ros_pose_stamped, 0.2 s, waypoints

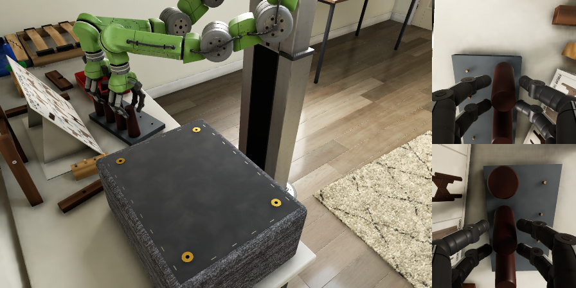R 513 -228 128, 0 0 -100, -97 -24 0, 34, tips 19 -26 146, 18 24 146, -18 24 146, -18 -25 145. L 480 -91 128, -1 0 -100, 97 24 -1, 35, tips 19 26 146, 18 -24 146, -18 -25 146, -18 24 146. Base. Camera 769 845 744, -44 -63 -64, -82 58 0
right_pose: {position: {x: 0.5135, y: -0.2284, z: 0.1277}, orientation: {x: -0.787, y: 0.617, z: 0.003, w: 0.000}}
right_gripper: {position: 0.0339}
right_thumb: {thumb_x: 0.0185, thumb_y: -0.0261, thumb_z: 0.1458}
right_index: {index_x: 0.0184, index_y: 0.0238, index_z: 0.1457}
right_middle: {middle_x: -0.0184, middle_y: 0.0239, middle_z: 0.1456}
right_ring: {ring_x: -0.0184, ring_y: -0.0246, ring_z: 0.1455}
left_pose: {position: {x: 0.4797, y: -0.0912, z: 0.1277}, orientation: {x: -0.617, y: -0.787, z: 0.000, w: 0.004}}
left_gripper: {position: 0.0345}
left_thumb: {thumb_x: 0.0185, thumb_y: 0.0263, thumb_z: 0.1462}
left_index: {index_x: 0.0184, index_y: -0.0242, index_z: 0.1459}
left_middle: {middle_x: -0.0184, middle_y: -0.0245, middle_z: 0.1460}
left_ring: {ring_x: -0.0184, ring_y: 0.0242, ring_z: 0.1459}
base: {forward: 0.0000, left: 0.0000, turn_left: 0.000}

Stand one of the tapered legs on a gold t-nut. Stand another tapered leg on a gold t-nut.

right_pose: {position: {x: 0.5128, y: -0.2279, z: 0.0680}, orientation: {x: -0.784, y: 0.621, z: 0.001, w: 0.002}}
right_gripper: {position: 0.0402}
right_thumb: {thumb_x: 0.0185, thumb_y: -0.0280, thumb_z: 0.1470}
right_index: {index_x: 0.0184, index_y: 0.0284, index_z: 0.1471}
right_middle: {middle_x: -0.0184, middle_y: 0.0287, middle_z: 0.1469}
right_ring: {ring_x: -0.0184, ring_y: -0.0280, ring_z: 0.1468}
left_pose: {position: {x: 0.4801, y: -0.0918, z: 0.0683}, orientation: {x: -0.614, y: -0.790, z: -0.003, w: 0.003}}
left_gripper: {position: 0.0412}
left_thumb: {thumb_x: 0.0185, thumb_y: 0.0289, thumb_z: 0.1469}
left_index: {index_x: 0.0184, index_y: -0.0284, index_z: 0.1467}
left_middle: {middle_x: -0.0184, middle_y: -0.0280, middle_z: 0.1468}
left_ring: {ring_x: -0.0184, ring_y: 0.0284, ring_z: 0.1467}
base: {forward: 0.0000, left: -0.0001, turn_left: 0.000}
